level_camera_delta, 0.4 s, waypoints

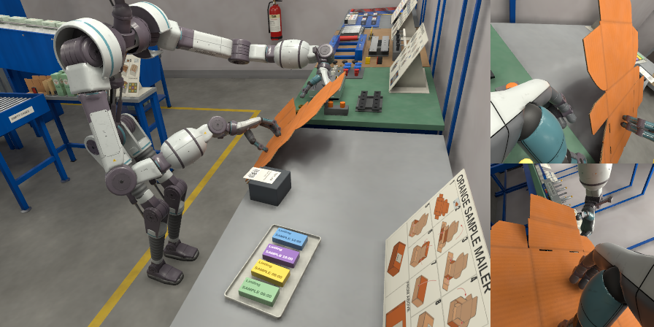R 35 740 1428, 70 67 -25, 66 -48 58, 69, tips 21 13 153, 30 103 155, 6 103 154. L 239 644 1634, -74 61 -27, -55 -33 77, 56, tips 21 -20 153, 30 -96 154, 5 -96 154. Base. Camera 1565, -5 51 86, 99 10 0

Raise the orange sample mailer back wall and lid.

R508509496500499499485t503504500i500500500m499500500 L500503497501496503495t500496500i500502500m501501500 B500500500
